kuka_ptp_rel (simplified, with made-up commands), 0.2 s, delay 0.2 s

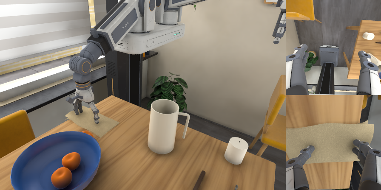R joints 87 62 20 0 -62 92, 66 -560 736, -1 0 -100, -100 -1 1, 101, tips 0 -59 145, 12 58 146, -12 59 146. L joints -22 104 263 0 -104 112, 665 -79 1104, 0 0 -100, 0 -100 0, 126, tips 0 75 145, 12 -74 147, -12 -74 147. Torso joints 677. Camera 646 -978 1243, -48 72 -50, 82 57 3

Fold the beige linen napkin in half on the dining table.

R: PTP_REL {A1 5.55, A2 1.22, A3 26.1, A4 3.07, A5 -7.87, A6 -7.11}
R: GRIP(111.6)
R: SET_thumb({thumb_x 0.0, thumb_y -2.3, thumb_z 0.6})
R: SET_index({index_x 0.0, index_y 0.3, index_z 0.5})
R: SET_middle({middle_x 0.0, middle_y 1.5, middle_z 0.5})
